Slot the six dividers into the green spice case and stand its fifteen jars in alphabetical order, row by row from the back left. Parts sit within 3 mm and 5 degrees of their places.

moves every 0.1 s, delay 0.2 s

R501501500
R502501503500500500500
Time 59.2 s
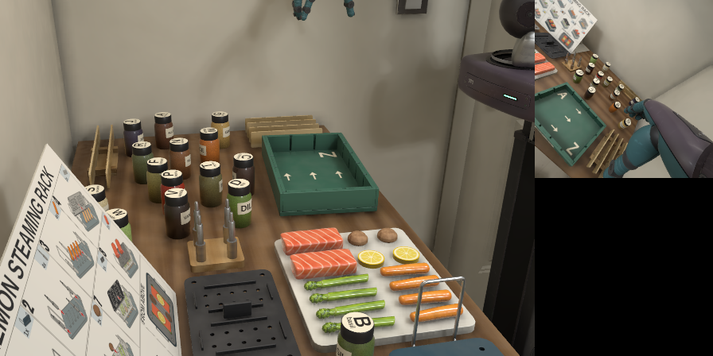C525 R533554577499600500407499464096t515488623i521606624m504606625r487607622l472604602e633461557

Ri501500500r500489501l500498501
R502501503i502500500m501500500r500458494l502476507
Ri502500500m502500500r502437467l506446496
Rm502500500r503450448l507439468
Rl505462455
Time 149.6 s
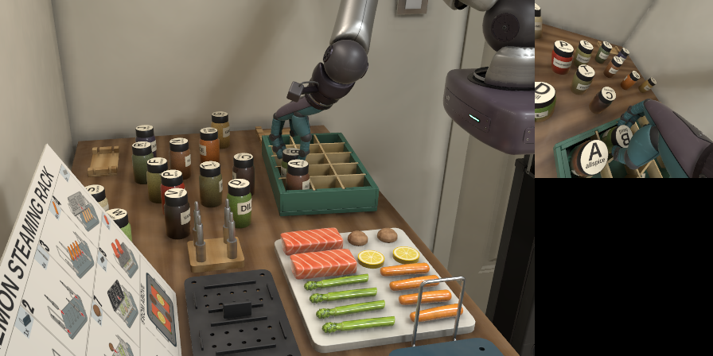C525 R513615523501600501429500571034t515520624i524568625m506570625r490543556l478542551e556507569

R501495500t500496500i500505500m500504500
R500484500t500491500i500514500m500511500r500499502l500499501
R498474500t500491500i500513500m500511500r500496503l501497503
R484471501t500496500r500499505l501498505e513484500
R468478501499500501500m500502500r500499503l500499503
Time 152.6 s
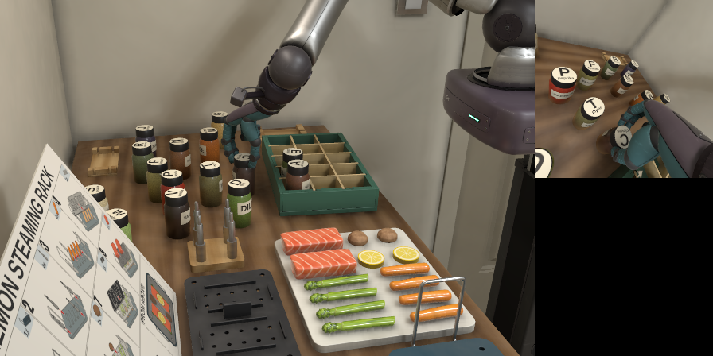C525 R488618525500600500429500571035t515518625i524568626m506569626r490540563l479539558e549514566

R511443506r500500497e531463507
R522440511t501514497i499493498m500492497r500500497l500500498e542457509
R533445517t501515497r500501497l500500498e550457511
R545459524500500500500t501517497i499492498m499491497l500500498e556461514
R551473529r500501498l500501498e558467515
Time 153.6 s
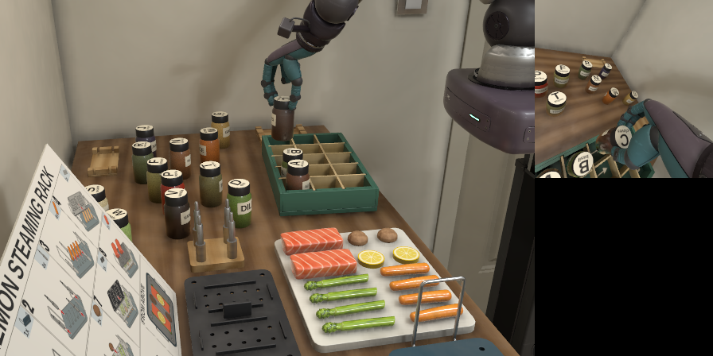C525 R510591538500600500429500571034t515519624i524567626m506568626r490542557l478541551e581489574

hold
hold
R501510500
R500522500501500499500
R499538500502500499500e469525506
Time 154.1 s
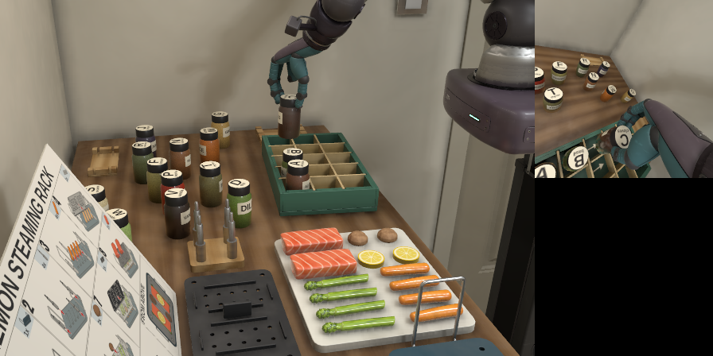C525 R512591538500600500429500571034t515519624i524567626m506568626r490542556l478542550e582489574

R499549500502500499500e462534507
R500552499e462537507
R501547499e468535506
R501536499
R502524500
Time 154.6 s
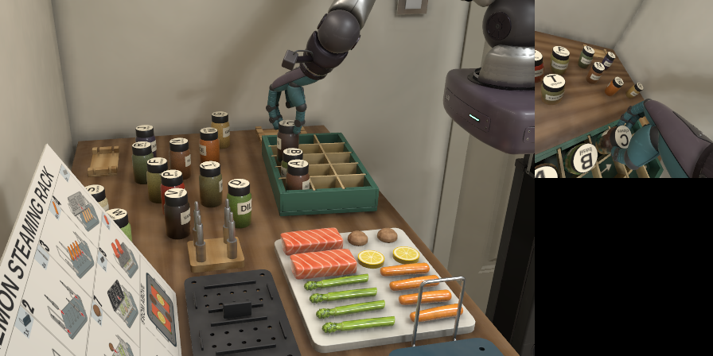C525 R511609538501600502429500571034t515519624i524567626m506568626r490542556l478542550e569501577

R501513500
hold
hold
hold
hold
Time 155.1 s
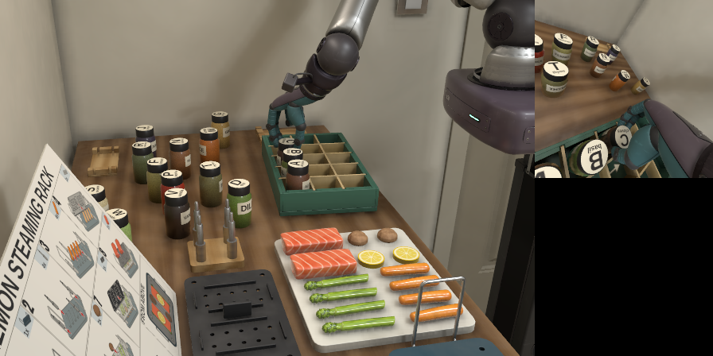C525 R511615538501600502429499571034t515519624i524567626m506568626r490542556l478542550e565506577

R501500500t500508499i500496499m500495498
Rt501500500i500499500m500499500
R501499500t500498500i500502500m500502500
R501494499t500496500i500505500m500504500
R501483499t500491500i500514500m500513500r500499502l500499501
R499472495t500491500i500514500m500513500r500497503l501498505e512481494
R492469481t500497500i499509500r500498506l500498504e500484487
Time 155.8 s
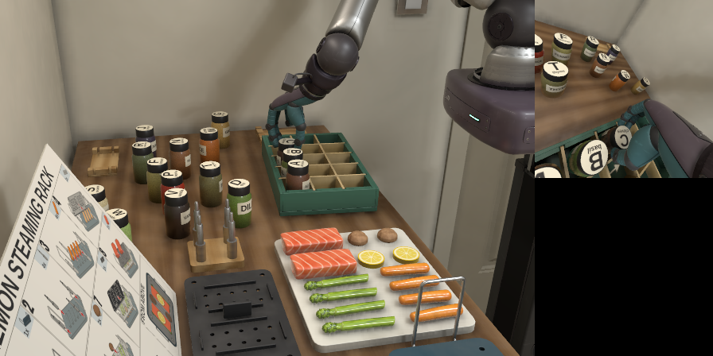C525 R511614538501600502429499571041t515515625i524571626m506571626r490542556l478542550e566504577

R483474463m500503500r500499504l501498506e483492480
R474486448t500502500r500500503e463505471
R470499440499500500500r500500502l501500504e452516466
R469507437t500501500r500500502l500500502e448523462
R469511436r500500502e449526459
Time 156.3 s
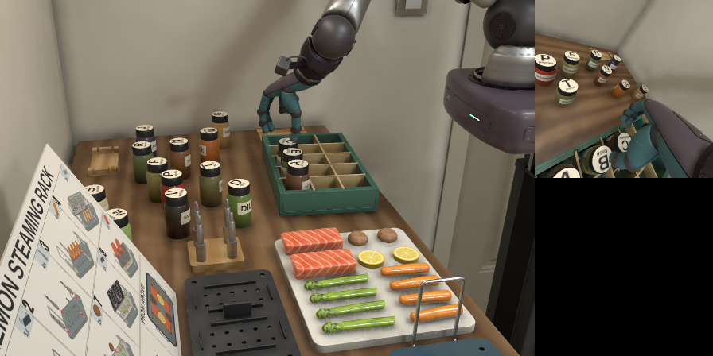C525 R505605527501600502429499571057t515510625i523582626m506583626r490540562l479539558e559502569

R469512437499500501500r500500502e453527456
R470512438r500500502e458527455
R474511446499500501500
R480509457
R488505473
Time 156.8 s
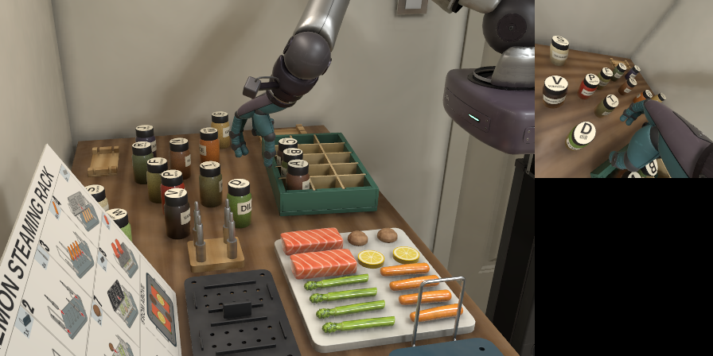C525 R492610502501600501430500571057t515511625i523582626m506583626r490540565l478539559e541513552

hold
hold
hold
hold
R499507501t500505500i500496500m500494500
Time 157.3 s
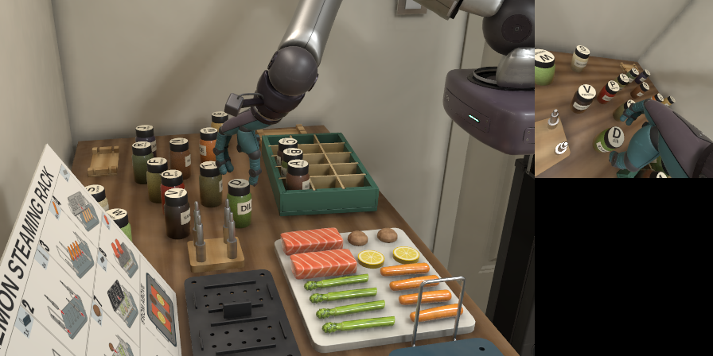C525 R488611493500600500430500571057t515511625i523582626m506583626r490540566l478539559e537515546

R498514501
R498518501i500495500m500494500
R500517501t500504500i500495500m500494500
R501513501t500504500i500494500m500494500
Rt500504500i500494500m500494500
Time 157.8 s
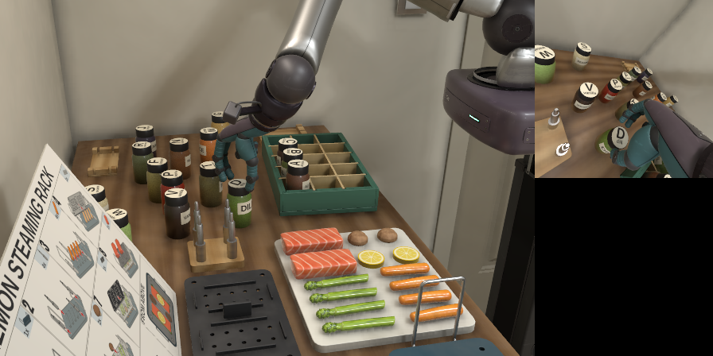C525 R487616493500600500430500571045t515516625i523577626m506575626r490540566l478539559e536518546

Rt500504500i500494500m500494500
R501501501t500501500i500493500m500499500
Rt500500499i500493499
Rt500504499i500498499m500497499
Rt500512498i500497499m500494498r500501499l501500499
